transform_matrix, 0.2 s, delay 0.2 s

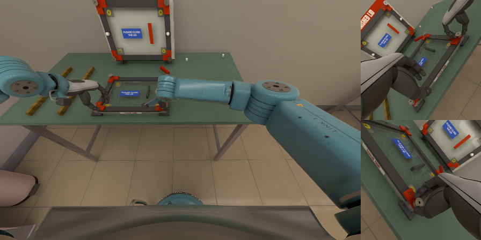R 558 85 49, 1 0 -100, 96 29 1, 18, tips 9 30 124, 25 60 125, 7 65 126. L 492 320 139, 1 0 -100, -95 31 -1, 30, tips 16 -24 124, 24 -70 125, 6 -69 126. Base. Head 0 55. Camera 161 0 500, 57 0 -82, 0 -100 0
right matrix: -0.293 0.956 0.009 0.558 0.956 0.293 -0.001 0.085 -0.003 0.008 -1.000 0.049; gripper: 0.018; thumb: 0.009 0.030 0.124; index: 0.025 0.060 0.125; middle: 0.007 0.065 0.126
left matrix: -0.311 -0.950 0.009 0.492 -0.950 0.311 -0.003 0.320 0.000 -0.009 -1.000 0.139; gripper: 0.030; thumb: 0.016 -0.024 0.124; index: 0.024 -0.070 0.125; middle: 0.006 -0.069 0.126
base: 0.000 0.000 0.000
head: -0.001 0.961

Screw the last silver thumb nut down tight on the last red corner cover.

right matrix: -0.291 0.957 0.009 0.558 0.957 0.291 -0.001 0.085 -0.003 0.008 -1.000 0.049; gripper: 0.030; thumb: 0.012 0.023 0.124; index: 0.025 0.069 0.125; middle: 0.007 0.072 0.126
left matrix: -0.311 -0.950 0.009 0.491 -0.950 0.311 -0.003 0.320 0.000 -0.009 -1.000 0.139; thumb: 0.015 -0.024 0.124; index: 0.024 -0.069 0.125
head: 0.001 0.961
